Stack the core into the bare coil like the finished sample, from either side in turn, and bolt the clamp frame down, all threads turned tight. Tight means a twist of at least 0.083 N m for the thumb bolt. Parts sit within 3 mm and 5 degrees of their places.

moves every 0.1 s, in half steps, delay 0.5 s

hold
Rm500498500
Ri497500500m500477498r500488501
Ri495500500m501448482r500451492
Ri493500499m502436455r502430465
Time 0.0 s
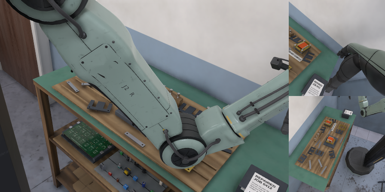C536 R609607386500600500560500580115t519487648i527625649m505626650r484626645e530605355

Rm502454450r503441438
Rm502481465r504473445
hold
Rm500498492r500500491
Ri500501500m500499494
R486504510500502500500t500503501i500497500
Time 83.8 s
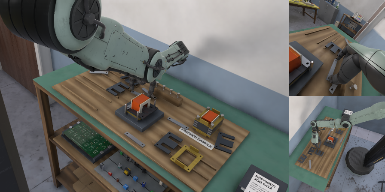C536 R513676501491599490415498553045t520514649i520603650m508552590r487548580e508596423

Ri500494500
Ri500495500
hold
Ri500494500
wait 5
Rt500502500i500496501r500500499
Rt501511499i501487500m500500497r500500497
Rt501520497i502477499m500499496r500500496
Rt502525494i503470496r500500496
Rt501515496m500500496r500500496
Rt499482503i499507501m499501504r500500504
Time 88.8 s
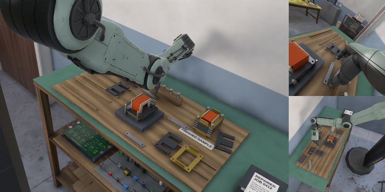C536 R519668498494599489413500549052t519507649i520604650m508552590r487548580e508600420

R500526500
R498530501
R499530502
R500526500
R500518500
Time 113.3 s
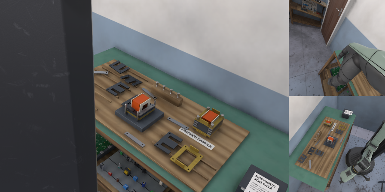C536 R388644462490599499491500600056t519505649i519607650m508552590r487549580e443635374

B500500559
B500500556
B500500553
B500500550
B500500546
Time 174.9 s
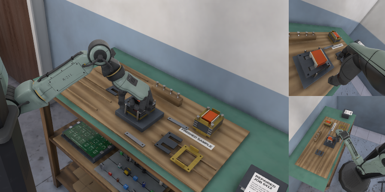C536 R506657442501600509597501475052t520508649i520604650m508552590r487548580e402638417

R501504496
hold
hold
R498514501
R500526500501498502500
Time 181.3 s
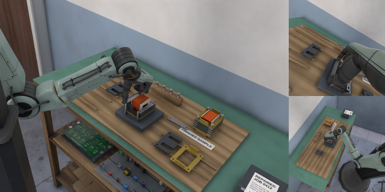C536 R504660471487599511567501574047t520511649i520600650m508554576r487552568e417635420

Rt500499500i500502500m500499510r500499507
Rt499493500i499507500m500500507r500498509
Rt499492500i499509500m500500507r500498508
R500502500t499492499i499509499m500499505
Rt500495499
R499500502496500495500t500499500i500501500
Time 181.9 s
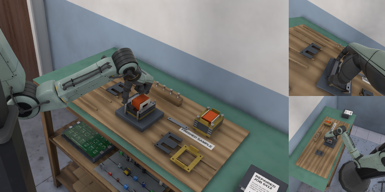C536 R504661470487599511567501574046t520511649i520600650m508553580r487550571e417635420

R495498504491500488500t500507501i500493501m500500498r500500498
R493494504485498483500t500507501i500494501m500500496r500500496
R493494506485498481500t501508500i501493500
R489496513485500483500t500504500m500500496r500500496
R486498518488500485500t500495500i500504500m500500504r500500503
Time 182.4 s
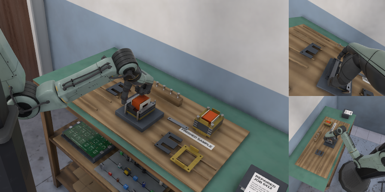C536 R504661470488599510567501574060t519502648i519610649m508552590r487548580e417635420

R485500529493500489500
R484506540497500497500
R498514546
R515520546
R525520532500500500500
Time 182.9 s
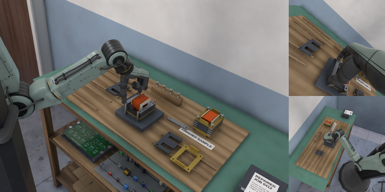C536 R503660472503600497566500575047t520511649i520602650m508552585r487548575e411636421

R530516519
R528510503
R522502490
R519500485
R517500485t499501499
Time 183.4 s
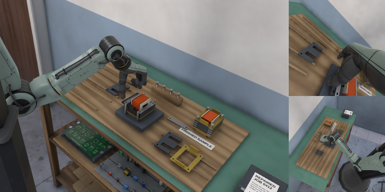C536 R503663483506600494566501575057t520504649i519608650m508552590r487548580e411636424

R515500488
R510500491
R507500494
Rt498500500
R504500499
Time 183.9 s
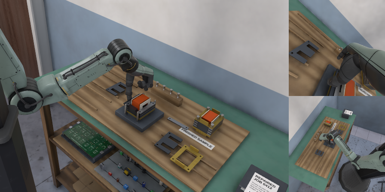C536 R510665482506600494566501575057t520504649i519608650m508552590r487548580e416635425

Rt497500500
Rt496500500
hold
R500498500t497503500
R493490504t498504500i500497500
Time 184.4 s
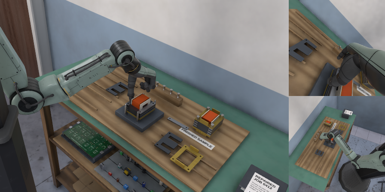C536 R512665481506600494567501575056t521505648i519608650m508552590r487548580e417635425

R486480510
R485476512
R488476509t500505500i500498500m500500499
R493484506t500501500i500501499
Rt500502500i500499500
Rt500498500
Ri500499500
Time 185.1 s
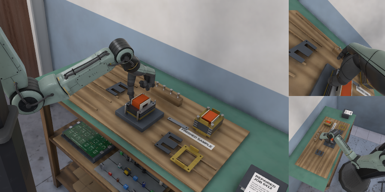C536 R511663482506600494567500575053t520507649i519605650m508552590r487548580e417635426

R500498500m500500501
R500490500e500490500
R500474500e500474500
R500462500e500462500
R499464498e498460499
R499474498e498472499
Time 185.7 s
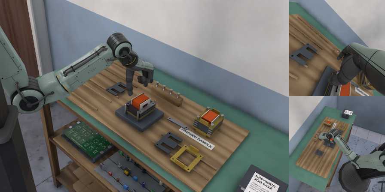C536 R509660483506600494566500575050t520509649i519604650m508552589r487548580e417635426

Re500488500
hold
hold
hold
hold
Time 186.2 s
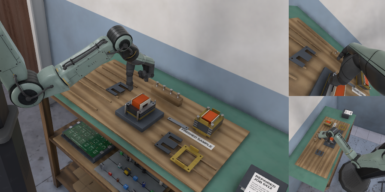C536 R509652483506600494566500575051t520508649i520604650m508552590r487548580e418627426

R506498490502516501500
R513498478505536505500
R516500467510550508500
R520500459512562507500
R521500457512566505500
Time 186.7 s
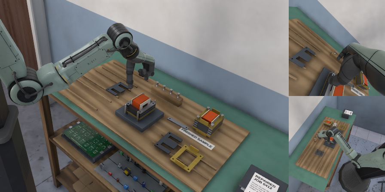C536 R509651483506600494566501575051t520508649i520604650m508552590r487548580e417626426

R521500455512566505500
R521500455513568503500
R519500457513568501500
R517500458514568498500
R517502456513568496500
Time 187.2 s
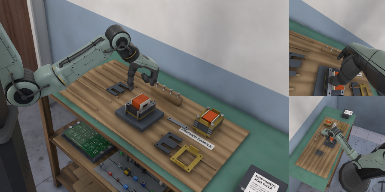C536 R513651475499600502592500540051t520508649i520604650m508552590r487548580e416627425

R517502456511566495500
R517502458511566495500
R517502458511568493500
R518502460509568489500
R516502460508568490500
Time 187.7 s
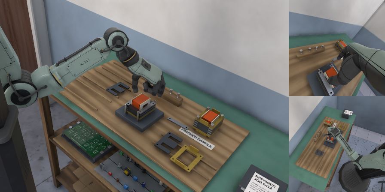C536 R519651463504599516597500475051t520508649i520604650m508552590r487548580e414627424

R516502460507568488500
R517508462505568486500
R517518464503568487500
R517526464503568487500
R517534464501566487500
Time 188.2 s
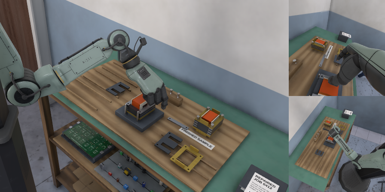C536 R524651451523595519562500422051t520508649i520604650m508552590r487548580e415627425

R520536466499566488500
R520534468496564487500
R519530470495558489500
R516528475495552491500
R513522478496544493500
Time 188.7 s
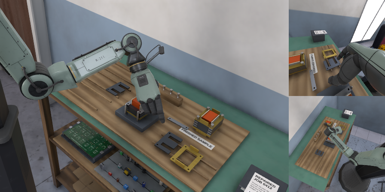C536 R530656440543590501501501400051t520508649i520604650m508552590r487548580e424623431

R510516483496534495500
R507510488499522496500
hold
R499500498500502500500
hold
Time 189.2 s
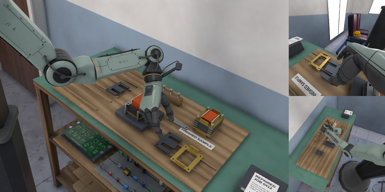C536 R535664430546584472448500415051t520508649i520604650m508552590r487548580e442614438

hold
R501514502
R500528500502498499500
R498532501
R498532501499498498500
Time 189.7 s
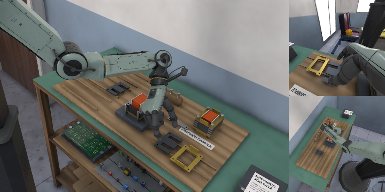C536 R536666427543583464436500423051t520508649i520604650m508552590r487548580e450608440

R500526500
R500520500
R500512500
R500508500
hold
